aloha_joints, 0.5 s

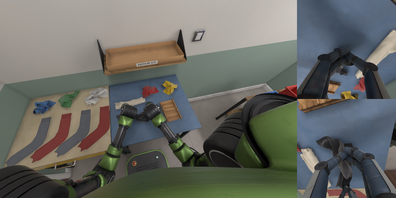R joints -24 -13 118 -21 -67 -150, 431 -106 881, 6 0 -100, -100 7 -6, 0, tips 0 -7 145, 12 1 146, -12 4 147. L joints -32 -4 110 -32 -78 -125, 458 47 882, 6 -5 -100, 92 39 3, 0, tips 0 6 145, 12 -3 146, -12 -4 147. Torso joints 678. Base. Camera 99 -16 1669, 51 -12 -85, -23 -97 0
[-0.566, -0.062, 1.916, -0.557, -1.368, -2.179, 0.00, 0.000, 0.006, 0.145, 0.012, -0.003, 0.146, -0.012, -0.004, 0.147, -0.424, -0.228, 2.067, -0.360, -1.167, -2.620, 0.00, 0.000, -0.007, 0.145, 0.012, 0.001, 0.146, -0.012, 0.004, 0.147, 0.678, 0.000, 0.000, 0.000]

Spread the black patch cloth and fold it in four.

[-0.476, -0.061, 2.065, -0.586, -1.455, -2.130, 0.00, 0.000, -0.021, 0.128, 0.012, 0.017, 0.134, -0.012, 0.019, 0.133, -0.497, -0.131, 2.120, -0.457, -1.265, -2.551, 0.00, 0.000, 0.020, 0.128, 0.012, -0.019, 0.134, -0.012, -0.019, 0.134, 0.678, 0.000, 0.000, 0.000]
